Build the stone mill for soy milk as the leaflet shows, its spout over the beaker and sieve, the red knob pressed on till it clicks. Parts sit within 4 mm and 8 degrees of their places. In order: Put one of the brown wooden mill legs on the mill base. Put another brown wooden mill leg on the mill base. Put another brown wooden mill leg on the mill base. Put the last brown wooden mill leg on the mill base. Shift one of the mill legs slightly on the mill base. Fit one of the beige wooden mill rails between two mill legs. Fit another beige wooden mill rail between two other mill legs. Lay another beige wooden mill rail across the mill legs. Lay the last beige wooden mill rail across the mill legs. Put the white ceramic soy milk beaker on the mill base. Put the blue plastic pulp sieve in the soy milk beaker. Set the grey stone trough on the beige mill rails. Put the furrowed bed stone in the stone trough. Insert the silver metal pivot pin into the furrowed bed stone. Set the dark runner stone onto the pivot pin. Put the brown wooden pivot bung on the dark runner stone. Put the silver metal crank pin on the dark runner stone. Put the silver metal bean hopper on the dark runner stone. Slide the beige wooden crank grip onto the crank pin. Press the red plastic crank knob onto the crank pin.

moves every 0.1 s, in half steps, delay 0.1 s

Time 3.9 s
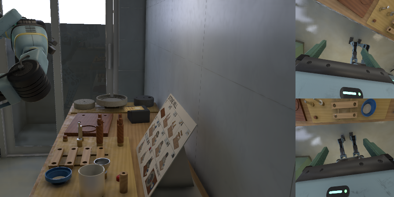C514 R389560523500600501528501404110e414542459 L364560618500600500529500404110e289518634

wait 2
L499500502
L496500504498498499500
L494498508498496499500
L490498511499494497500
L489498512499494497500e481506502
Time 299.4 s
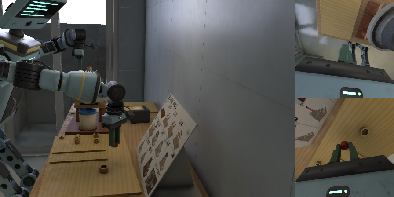C514 R469615526501600499452500412025e396545503 L396572710500600500512500401000e345539763

R467448589502482501500
R467450589500482502500
R469448590500482502500
R467450591500482502500
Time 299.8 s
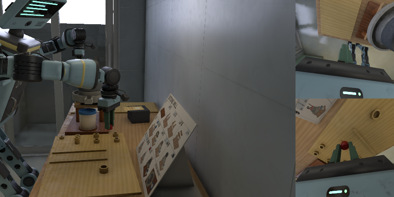C514 R461604545501600500464500407025e396539504 L396572710500600500512500401000e345539763

R467450589500480500500
R467450589502480500500e518468531
R467448589502482500500
R465448589500482502500
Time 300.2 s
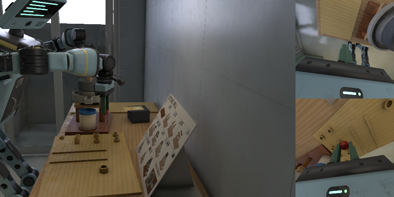C514 R454593564501600500478500402025e400533510 L396572710500600500512500401000e345539763

R467448589500482502500
R467450591500482500500
R467450589500482500500
R467448589502482500500e517462558
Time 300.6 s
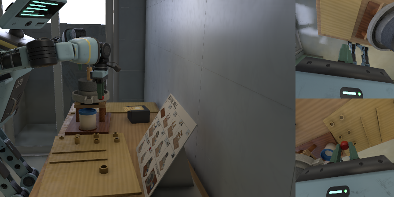C514 R446582584500600500491500400025e405527519 L396572710500600501512500401000e345539763

R467450589502482500500
R467448589500482500500
R467448589500482502500
R467450591500482502500
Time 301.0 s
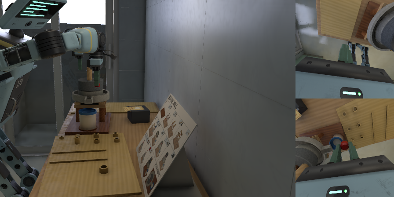C514 R439570603501600500505500400025e408520532 L396572710500600501512500401000e345539763

R469452588500482500500
R469450588502482500500e499464577
R467448589502482500500e495466580
R467450589500480500500e492472582
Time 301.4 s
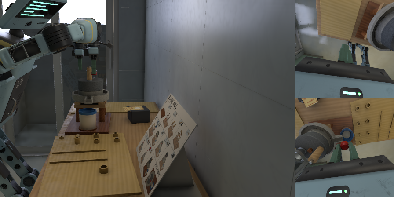C514 R432559622500600501519501402025e410514549 L396572710500600501512500401000e345539763

R470454584500480500500e490478583
R474464570500486500500
R481474554502492500500
R484490541502492500500
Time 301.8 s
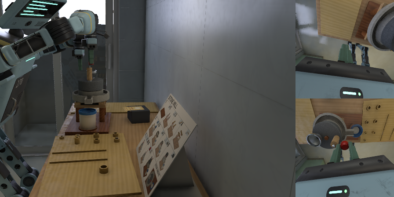C514 R425549640500600500532500405025e408509566 L396572710500600500512500401000e345539763

R486502534500492500500
R492514525
R495520514
R499514502502500500500
